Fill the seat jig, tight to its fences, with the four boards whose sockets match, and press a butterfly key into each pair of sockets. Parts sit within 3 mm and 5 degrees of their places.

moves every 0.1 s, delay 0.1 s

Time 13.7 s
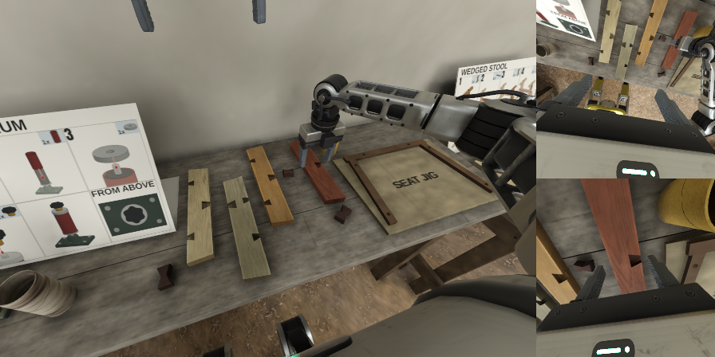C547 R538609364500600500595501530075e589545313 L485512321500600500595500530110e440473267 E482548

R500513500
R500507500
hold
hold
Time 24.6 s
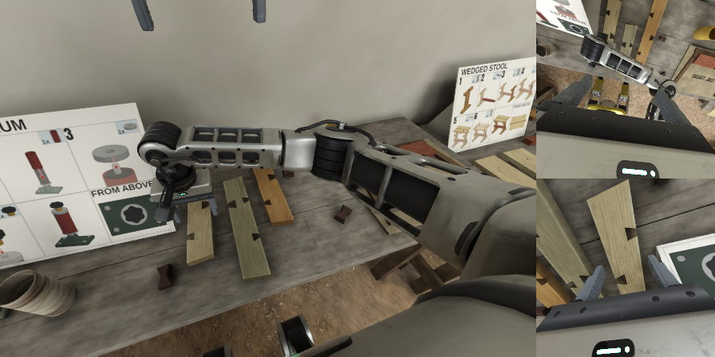C547 R459609318500600500403500477075e531557315 L485512321500600500595500530110e440473266 E482548

R500514500
R500508500
hold
hold
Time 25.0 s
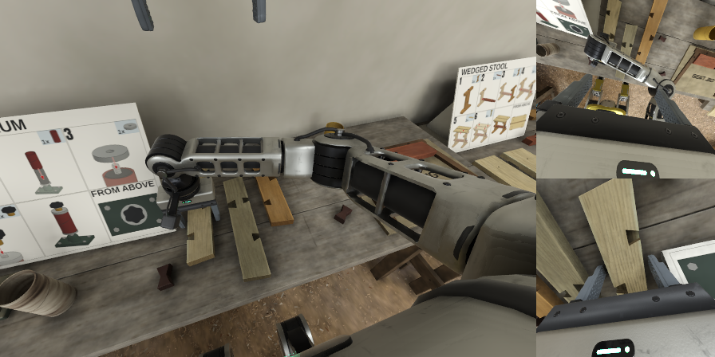C547 R459613318500600500403500477075e531559315 L485512321500600500595500530110e440473266 E482548

R500499500500500500460
R500499500500500500460
R500500500500500500460
R500500500500500500490
R500500500500500500490
R500500500500500500490
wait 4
R500485500
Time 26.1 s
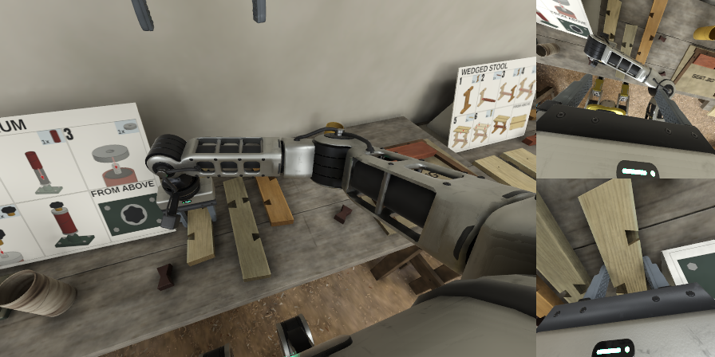C547 R459613318500600500403500477057e531558315 L485512321500600500595500530110e440473266 E482548

R501469501
R507461503500498501500
R517464504500495501500
R531477508500492500500
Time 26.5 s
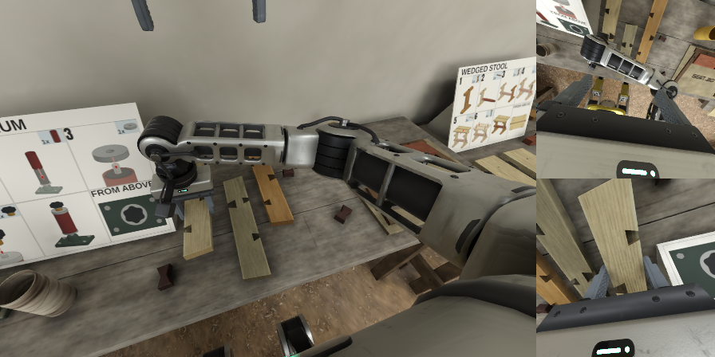C547 R461601318499600500403499474057e535552318 L485512321500600500595500530110e440473266 E482548

R542491511500488499500
R549499513500486500500
R552500513500485500500
R553500513500485500500
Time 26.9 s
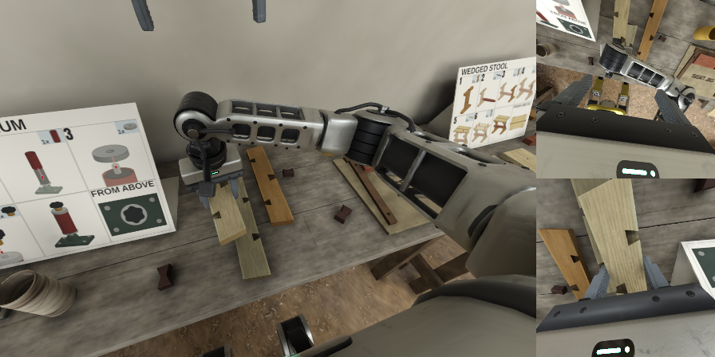C547 R477597322499600500409499459057e549551321 L485512321500600500595500530110e440473266 E482548

R553500513500485500500
R553501513500485500500
R553501514501485499500
R553500514501485499500
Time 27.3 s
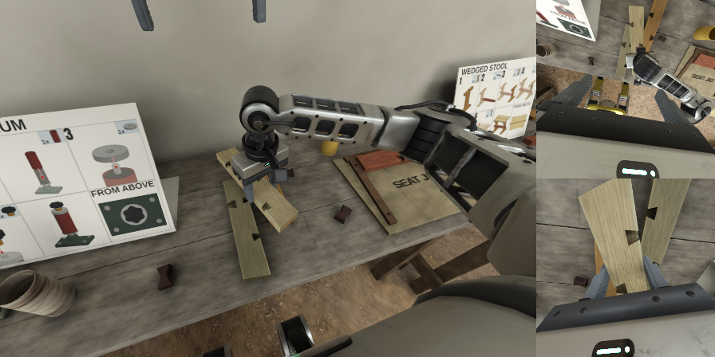C547 R504597328499600500422499437057e578549317 L485512321500600500595500530110e440473266 E482548

R553500514500485500500
R553500514500485500500
R552500513500485500500
R553500513500485500500
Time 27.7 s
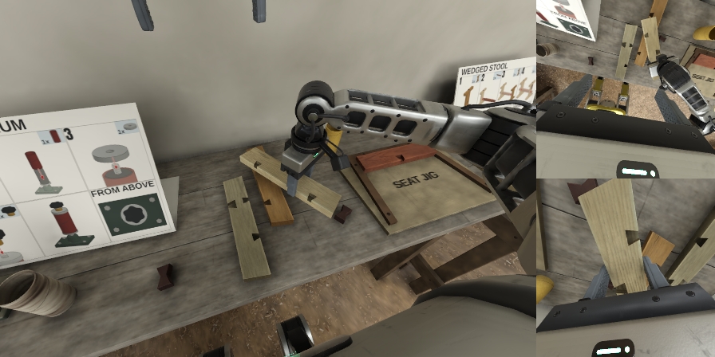C547 R524597334499600500437499422057e593546311 L485512321500600500595500530110e440473266 E482548

R553500514500485500500
R553500514501485500500
R553500514501485500500
R553500514500485500500
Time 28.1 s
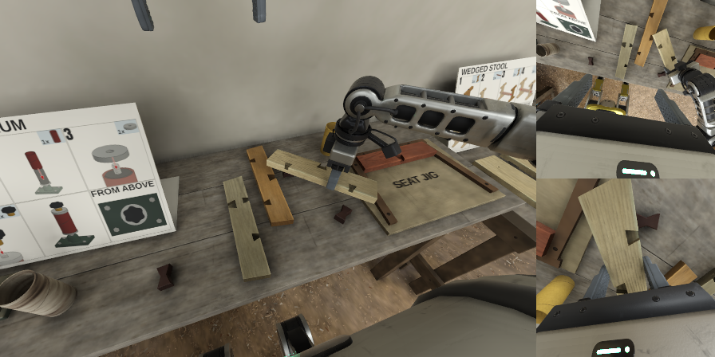C547 R548598339499600500457499410057e608540299 L485512321500600500595500530110e440473266 E482548

R553500513500485500500
R553500513501485499500
R552500514501484500500
R553500514500484500500
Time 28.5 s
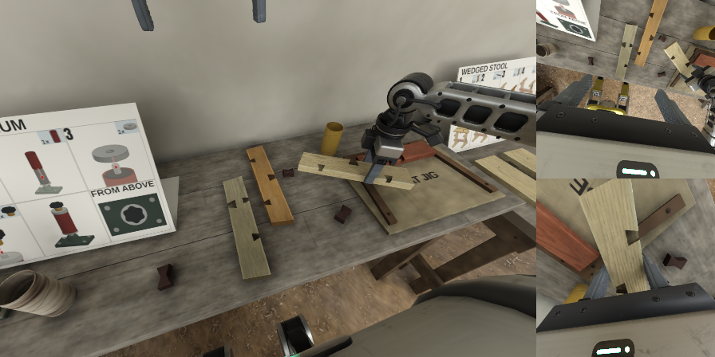C547 R574598346499600500482500402057e618535287 L485512321500600500595500530110e440473266 E482548

R553500513500485500500
R553500513500485500500
R552500513500485500500
R553500514501485499500
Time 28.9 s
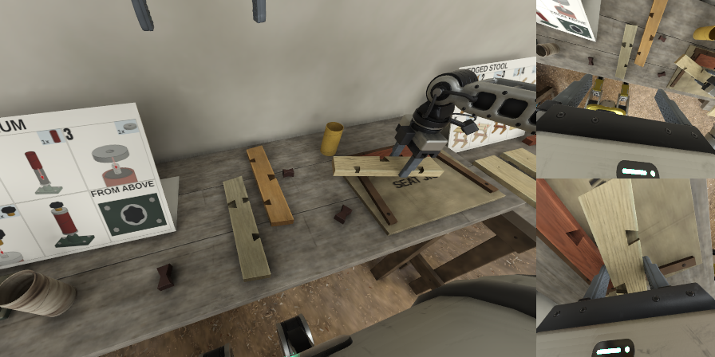C547 R598599351499600499505499400057e620533283 L485512321500600500595500530110e440473266 E482548

R551500513501485499500
R542500511500487500500
R531500508500490500500
R516501505
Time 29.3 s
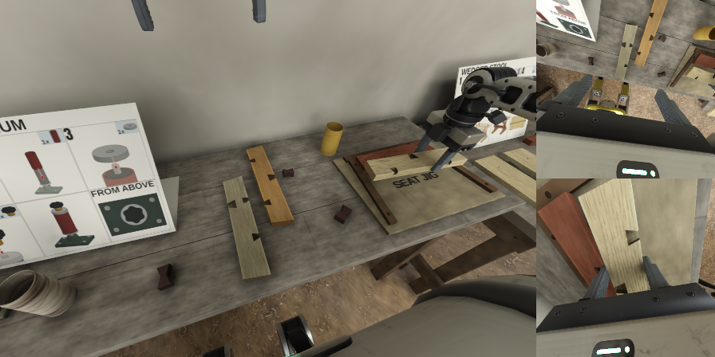C547 R617599356499600500523500403057e619534285 L485512321500600500595500530110e440473266 E482548

R504502501
hold
hold
hold
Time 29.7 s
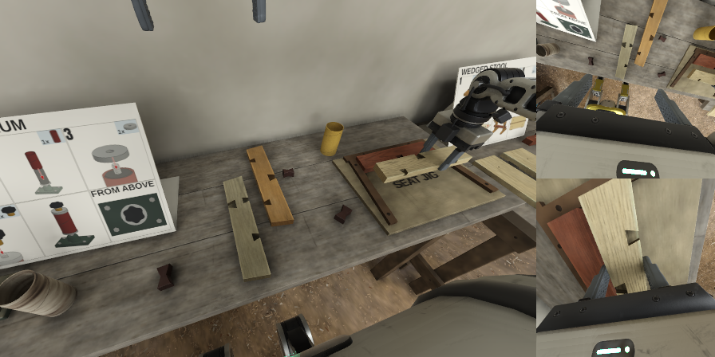C547 R621600357499600500528500404057e618534286 L485512321500600500595500530110e440473266 E482548

R499510501500499501500
R498520502500498501500
R498522501
R499518500
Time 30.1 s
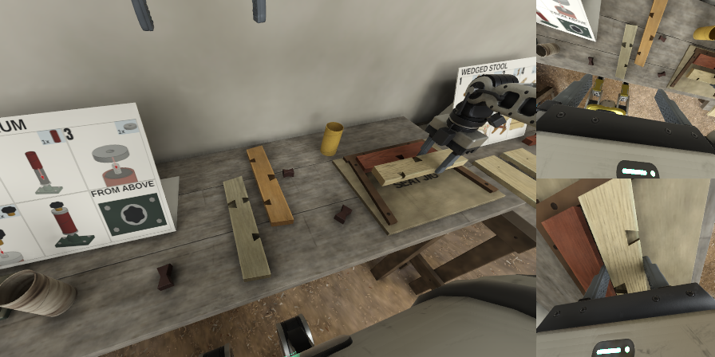C547 R621604357499600500529500404057e618536287 L485512321500600500595500530110e440473266 E482548

R500513500
R500509500500500500510
R499504500500500500509
hold
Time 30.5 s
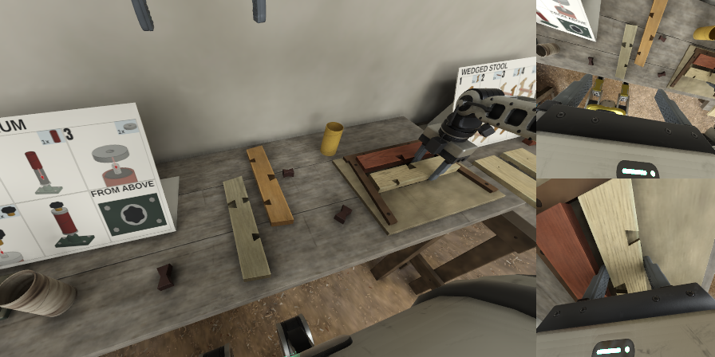C547 R620610358499600500529500404067e617538288 L485512321500600500595500530110e440473266 E482548

hold
hold
hold
R500498501508500502500
R500496501516500505500
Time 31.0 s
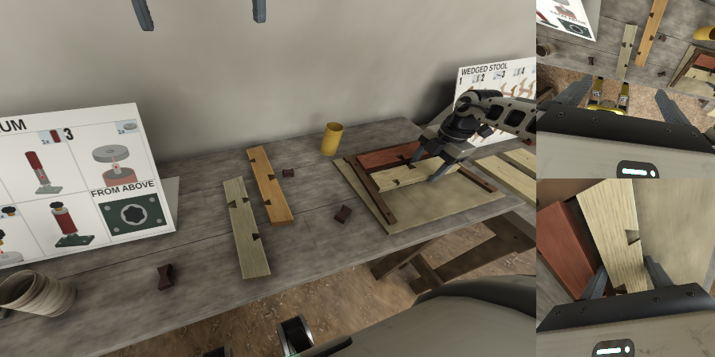C547 R620611358498600501529502404066e617538288 L485512321500600500595500530110e440473266 E482548

R500494500518500506500
R499494502517500505500
R497496509511500503500
R496498514
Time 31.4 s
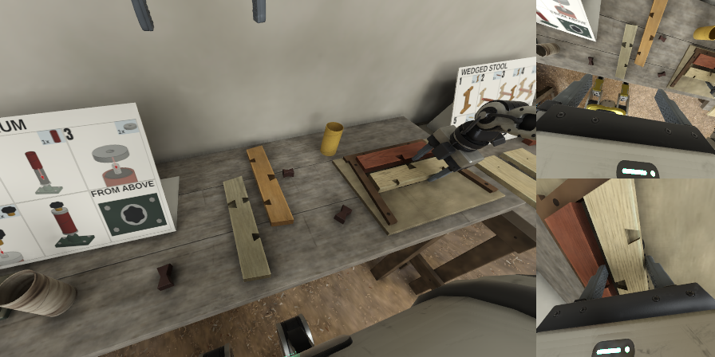C547 R620609359492596527528528408066e623530277 L485512321500600500595500530110e440473267 E482548

R495500516
R496500513
R497500508
R498500505501500501500
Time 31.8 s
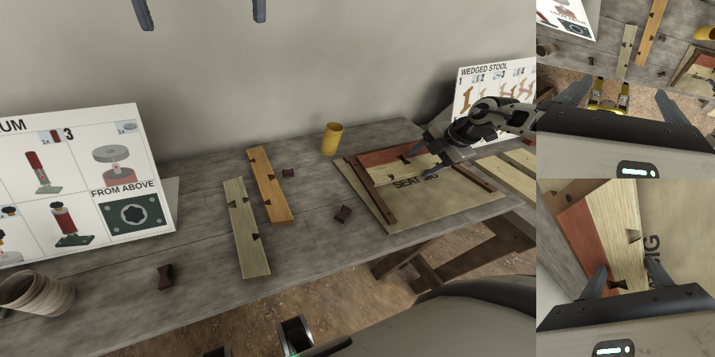C547 R618609363491596526528528408068e621533280 L485512321500600500595500530110e440473267 E482548

hold
hold
R500498499
R501493495500499500500
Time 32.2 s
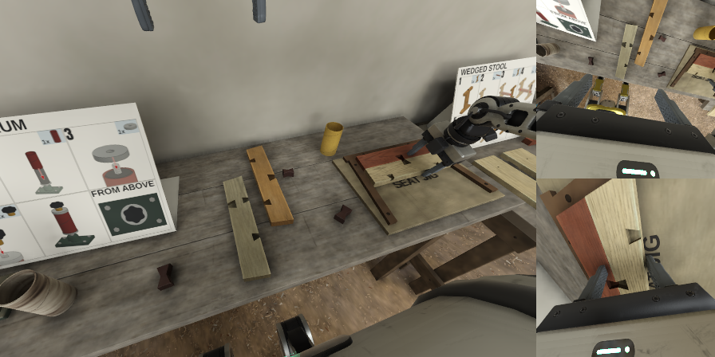C547 R618608363491596526528528408067e621533280 L485512321500600500595500530110e440473266 E482548

R501481494497499498500
R499471495494499497509
R488474496493495497500
R475484496494491497500
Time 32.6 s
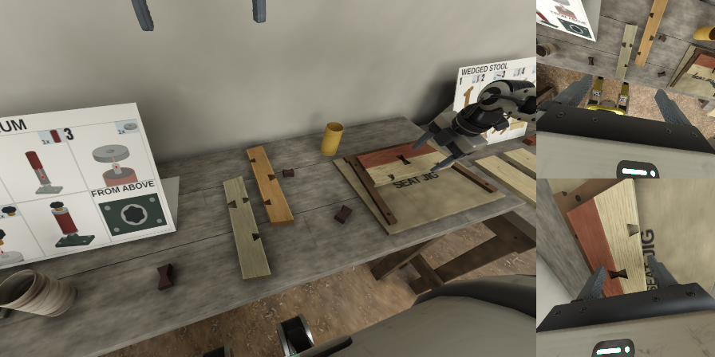C547 R618599361493598521531522407075e622531279 L485512321500600500595500530110e440473267 E482548

R463494496496487498500
R455499496498483498500
R452501495498481498500
R451501494497482498500e494504513
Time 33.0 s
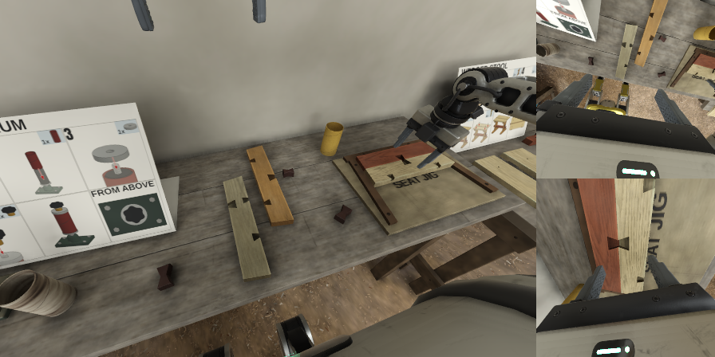C547 R598597359493599513554515417075e620533283 L485512321500600500595500530110e440473266 E482548

R451501495498482498500e491505516
R451500495498482498500e490505517
R451501494498482498500e488508518
R451501495498482498500
